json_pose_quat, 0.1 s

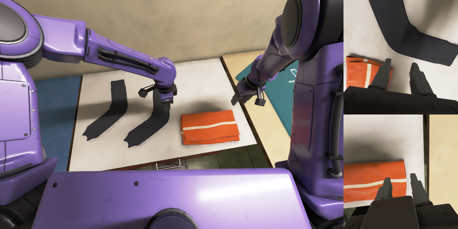R 449 -319 907, 0 0 -100, 17 -99 0, 40. L 440 19 906, 0 0 -100, 98 18 0, 40. Base. Camera 112 -2 1460, 44 -1 -90, -2 -100 0
{"right": {"position": [0.449, -0.319, 0.907], "rotation": [0.000, -0.996, -0.086, 0.000], "gripper": 0.040}, "left": {"position": [0.440, 0.019, 0.906], "rotation": [0.000, 0.641, 0.767, 0.000], "gripper": 0.040}, "base": [0.000, 0.000, 0.000]}

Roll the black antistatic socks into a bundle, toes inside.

{"right": {"position": [0.450, -0.319, 0.907], "rotation": [0.000, -0.996, -0.091, 0.000]}, "left": {"position": [0.440, 0.020, 0.906]}, "base": [0.014, 0.001, 0.105]}
